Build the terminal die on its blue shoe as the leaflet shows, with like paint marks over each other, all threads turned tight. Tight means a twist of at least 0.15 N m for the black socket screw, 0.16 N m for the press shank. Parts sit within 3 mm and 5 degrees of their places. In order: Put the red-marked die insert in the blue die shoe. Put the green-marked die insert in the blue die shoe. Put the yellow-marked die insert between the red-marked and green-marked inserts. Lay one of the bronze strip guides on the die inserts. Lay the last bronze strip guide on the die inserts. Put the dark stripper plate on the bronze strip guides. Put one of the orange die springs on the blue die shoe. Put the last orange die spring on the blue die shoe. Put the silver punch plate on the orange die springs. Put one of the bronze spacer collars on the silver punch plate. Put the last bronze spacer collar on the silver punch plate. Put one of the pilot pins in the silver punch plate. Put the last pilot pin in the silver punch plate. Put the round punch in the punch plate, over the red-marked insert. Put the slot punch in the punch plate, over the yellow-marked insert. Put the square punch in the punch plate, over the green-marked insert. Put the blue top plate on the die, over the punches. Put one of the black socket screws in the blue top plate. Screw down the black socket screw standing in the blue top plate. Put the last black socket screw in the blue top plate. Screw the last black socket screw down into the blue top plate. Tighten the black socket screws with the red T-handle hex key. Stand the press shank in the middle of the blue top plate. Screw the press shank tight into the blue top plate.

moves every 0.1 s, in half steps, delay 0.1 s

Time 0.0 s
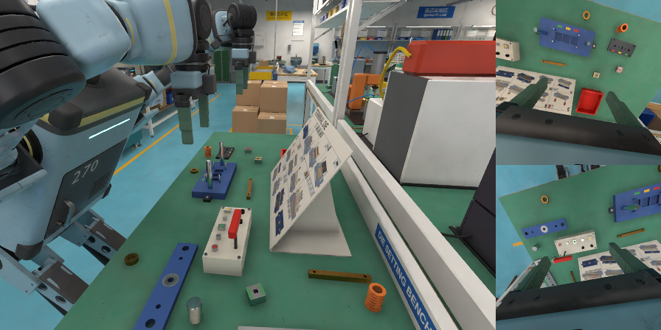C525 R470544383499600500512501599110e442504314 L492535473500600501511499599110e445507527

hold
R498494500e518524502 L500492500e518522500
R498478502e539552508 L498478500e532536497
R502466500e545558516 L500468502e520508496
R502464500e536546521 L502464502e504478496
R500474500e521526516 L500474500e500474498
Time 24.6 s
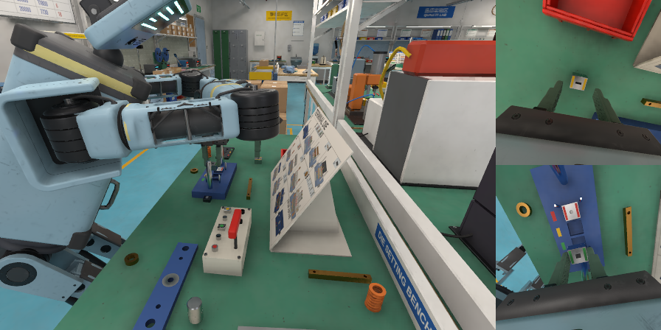C525 R468593447500600500599500488032e502532379 L507603499500600500491500400058e437535530

hold
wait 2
R502500498
R502504498
R502508500
R502510500
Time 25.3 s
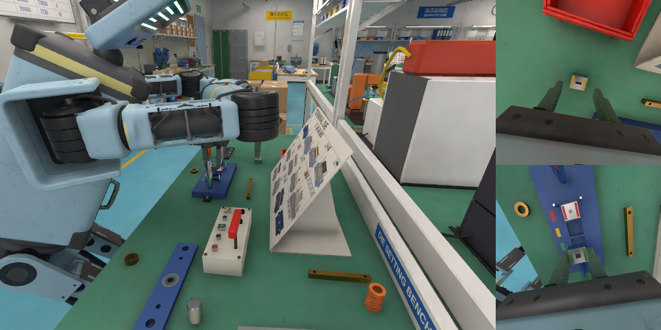C525 R468594447500600500599500488032e502532379 L507603499500600500491500400058e437535530

R502512500
R500512498
R500510498
R500510500
R502510500
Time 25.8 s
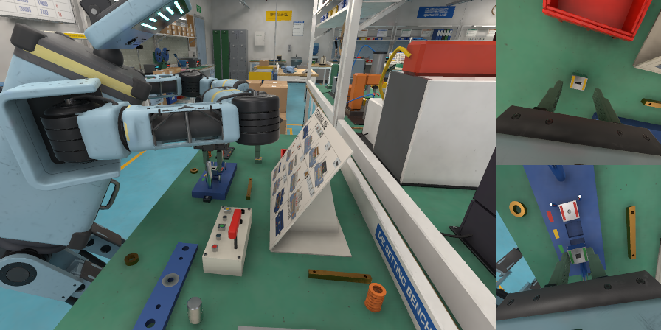C525 R468597447500600500599500488032e502534378 L507603499500600500491500400058e437535530

R500510500
R500510500
R500512500
R500512500
R500510500
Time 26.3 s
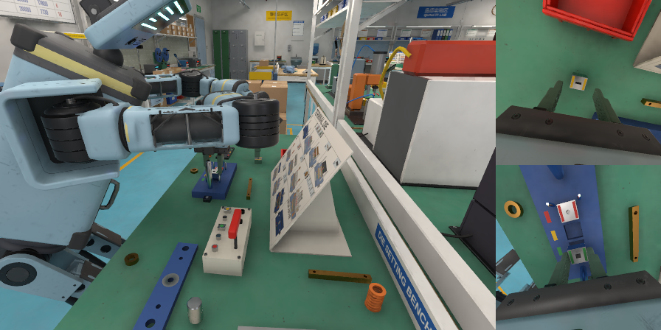C525 R469600447500600500599500488032e502536378 L507603499500600500491500400058e437535530

R500510500e499500504
R500510500e499500504
R500510500e500504502
R500510500e500506500
R500512500e500506502
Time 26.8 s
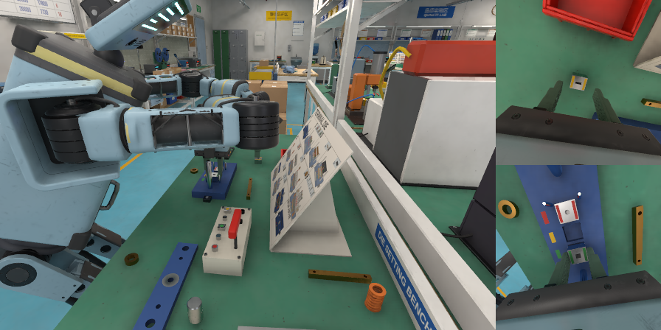C525 R469603447500600500599500488032e502537379 L507603499500600500491500400058e437535530

R500512500
R500510500
R500506500
R500504500
hold
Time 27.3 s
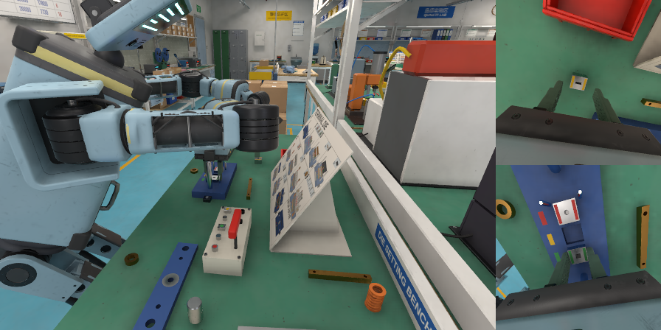C525 R469606447500600500599500488032e502538379 L507603499500600500491500400058e437536530

hold
L502510500
L504518499
L504526499
L504530501
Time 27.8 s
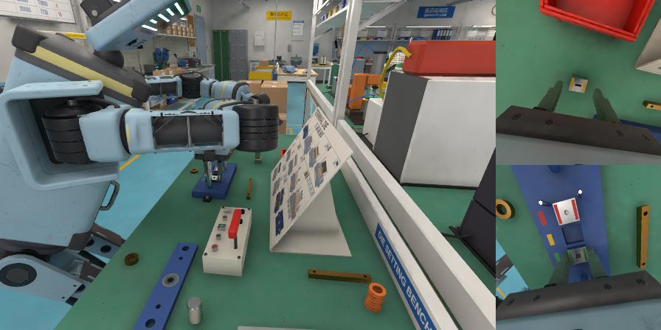C525 R469606447500600500599500488032e502538379 L508605499500600500491500400058e437537529

L502524502
L500514500
hold
L500502500
R500502500500500502510 L500500500500500500462
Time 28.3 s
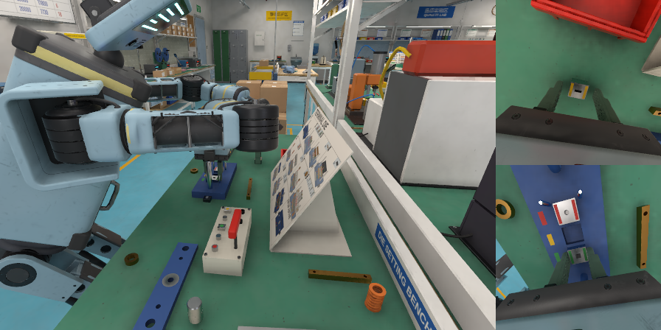C525 R469606447500600500599500488032e502538379 L508610499500600500491500400058e438539529

R500502500500500502507
hold
hold
hold
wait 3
R500488500
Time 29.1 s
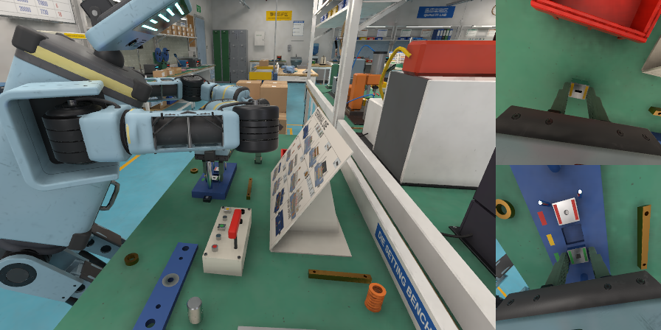C525 R469606447500600500599500488039e502538379 L508610499500600500491500400032e438539529

R500474498500500498500
R500452498
R500432498500500500508 L500498500
R506414491 L498488500500504500500
R511406480 L495476495500510500500
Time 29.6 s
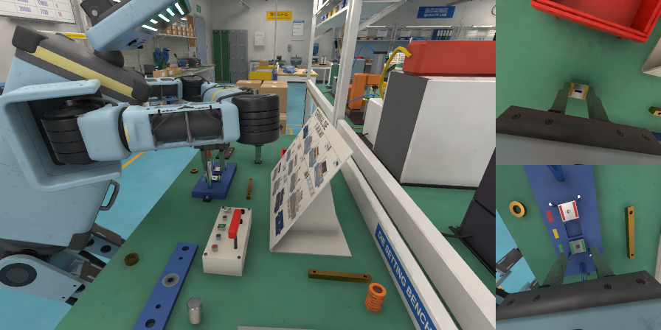C525 R469592446500600501599500488047e502530377 L508609499500600500490500401032e438539529

R520404465e499444457 L483462479500526500500
R526412452 L470452463500542500500
R532426438 L455446450500556500500
R538440425 L445446440500564500500
R538458415 L439448436500568500500
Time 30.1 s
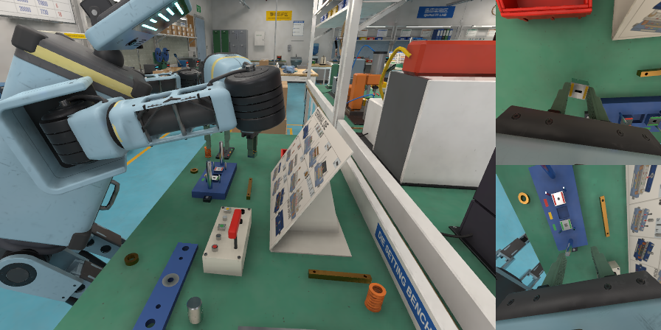C525 R476571434500600501599500488047e502521364 L500598491500600500456500410032e436533532

R539478407 L438452431500568502500
R538500403e479510393 L436462431500568502500e500472500
R536516402 L435468427500568500500
R533520408 L433478426500568500500
R531522418 L433490426500568502500
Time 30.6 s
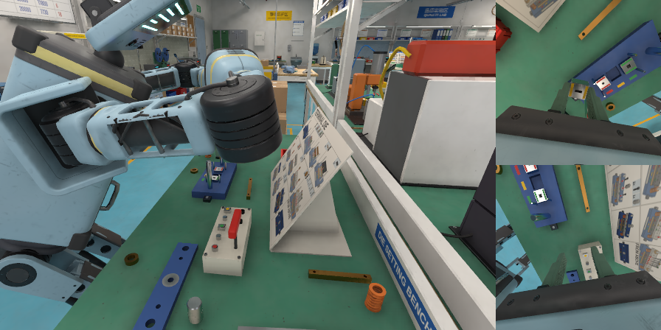C525 R486569406500600501599500488047e495524330 L481587470501600500408501460032e434526532

R529520434 L440512434500564502500
R524518449 L447530441500558502500
R517514468 L464542460500548500500
R509510483 L479544478500536500500
R503506494 L491536491498520500500e505514495
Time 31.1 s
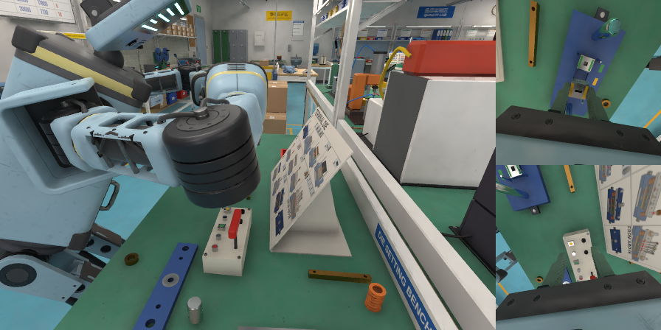C525 R492573394500600500599500489047e489529319 L469594457500600500400500506032e438529528

L498524498
L500510500
hold
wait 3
L500502500
L500504502
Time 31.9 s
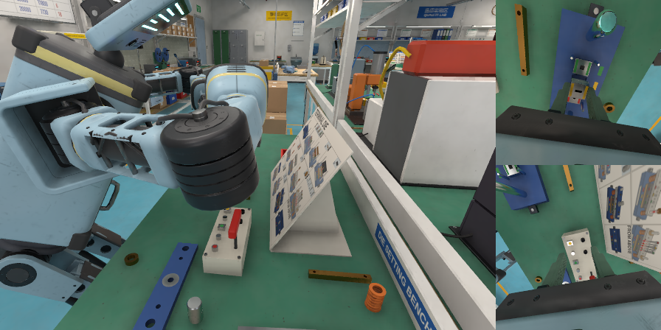C525 R492574394500600500599500488047e488529318 L468598457500600500401500511032e438531527

L500508502
L500510502
L500510500
L502508500
L500510500
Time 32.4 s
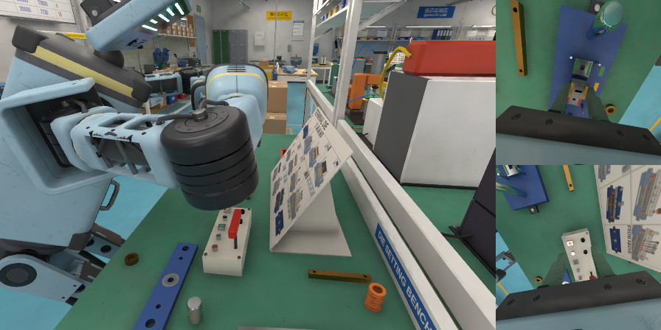C525 R492574394500600500599500488047e488529318 L468601457500600500401500511032e438533528

L500510500
L500510500
L500508500
L500510500
L500510500
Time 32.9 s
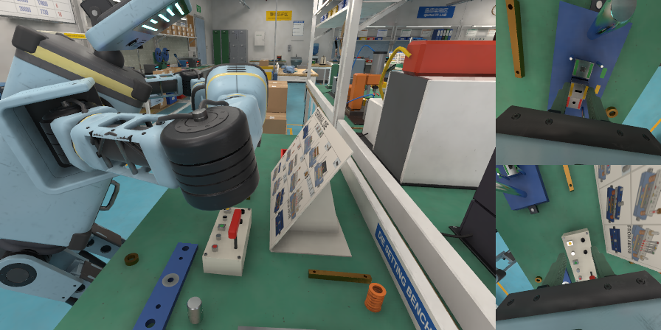C525 R492574394500600500599500488047e488529318 L468603457500600500401500511032e439535528

L500510500
L500510500
L500508500
L500506500
hold
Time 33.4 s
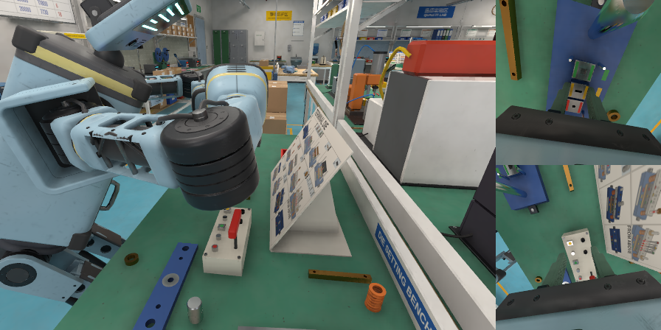C525 R492574394500600500599500488047e488529318 L468606457500600500401500511032e439536527

L500502500
hold
hold
L500500500
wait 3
R505498495500508500491 L500500500500500500510
R510496487500516500500 L500498500500500500507
R518492479500530500500 L500488500
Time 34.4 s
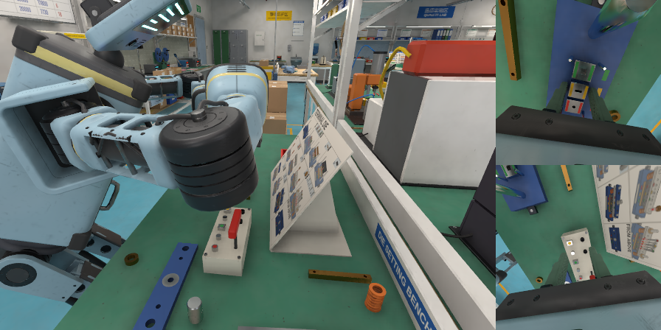C525 R493574393500600500599500485038e488529318 L468606457500600500401500511042e439536527

R523488469500544500500 L500474500502502500500
R531484460500556500500 L503450507
R533482457500562500500 L508428515500500500500
R536482455500564500500 L515414535
R536484455500564500500 L522412550
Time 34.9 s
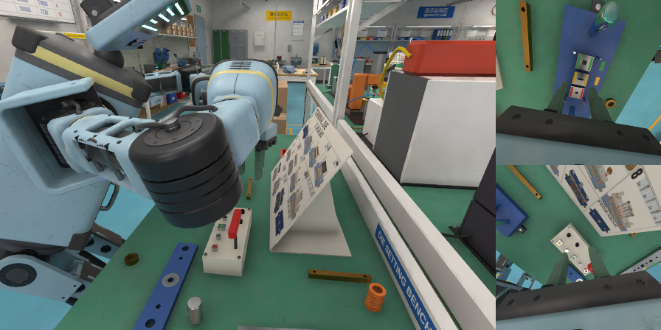C525 R500570384500600500581500441038e483529311 L470594460500600500401500512039e438530529

R538484455500564500500 L527414561
R538482455500564500500e479496480 L527424569
R538482453500564500500e481494481 L526440579e462472532
R536486455500564500500e482498483 L521460586e460482536
R533488459500560500500 L519482594e459498538
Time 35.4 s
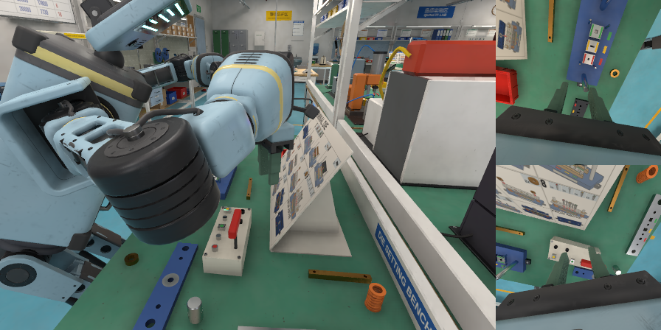C525 R510565371500600501533500406038e477529305 L477574478500600500401500512039e429521537

R531490460498554500500 L522496605e459508538
R525496468498544500500 L522504601e464512533
R520500475500534500500 L522504593e472508524
R515506484500520500500 L520506574
R508508489500508500500 L517510557
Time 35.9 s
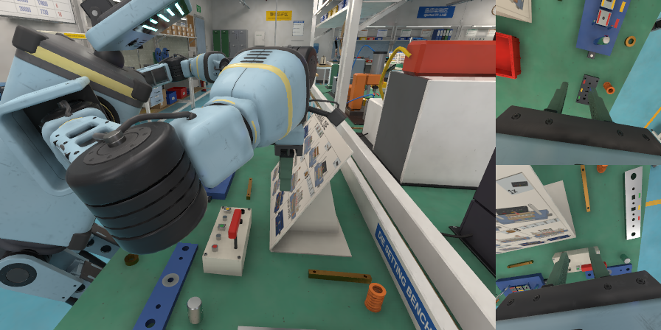C525 R517564362500600500490500401038e474530302 L483573505500600500401500512039e418523547

L512510538
R500502498 L505510521
R500502500 L503506509
hold
hold
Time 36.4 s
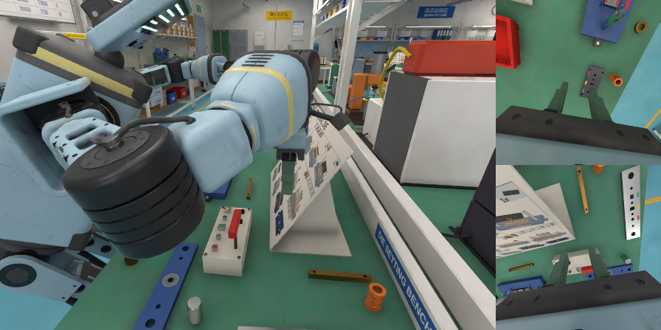C525 R517565362500600500489500401038e474531302 L485575511500600500401500512039e417524548

hold
R500496502e502496500 L500496498e500500500
R500484502e504494501 L500484500e502500500
R500470500500500498500e504488503 L500468500e498496498
R500458500e503484505 L498458500500500498500e499488496
R500446500e503474507 L500444500e499474494
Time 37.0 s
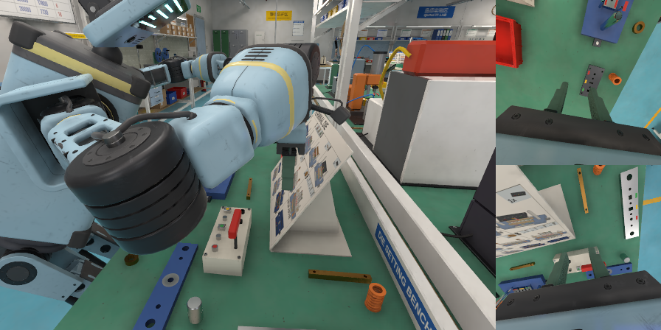C525 R517562362501600500489500401038e474529302 L485571511500600500401500512039e417524548

R500444500e501466504 L500444500e499466492
R500450500500500498500e499464504 L500452500e497464491
R500456500e496462501 L500456500502500500500e495462491
R498456500e495462503 L500452500e495460491
R500460500e495464503 L500460500500500498500e493464491
